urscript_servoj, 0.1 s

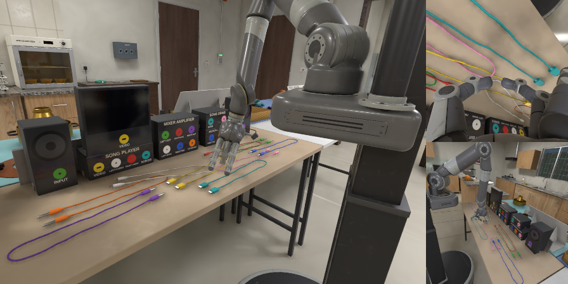R joints 41 48 19 139 19 -13 -150, 402 -82 50, 18 11 -98, -34 94 5, 16, tips 0 -21 158, 30 125 157, 0 18 160, -30 125 157. Torso joints 867. Base. Camera -7 718 437, 47 -82 -32, -86 -51 4
servoj([0.7094, 0.8333, 0.3237, 2.4208, 0.3275, -0.2260, -2.6240])
rq_move(229)
set_thumb([0.000, -0.021, 0.158])
set_index([0.030, 0.125, 0.157])
set_middle([0.000, 0.018, 0.160])
set_ring([-0.030, 0.125, 0.157])
set_torso([0.867])
set_base([0.000, 0.000, 0.0000])

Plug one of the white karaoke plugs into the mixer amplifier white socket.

servoj([0.7170, 0.8442, 0.3216, 2.4108, 0.2926, -0.2159, -2.6490])
set_base([0.000, 0.000, -0.0005])
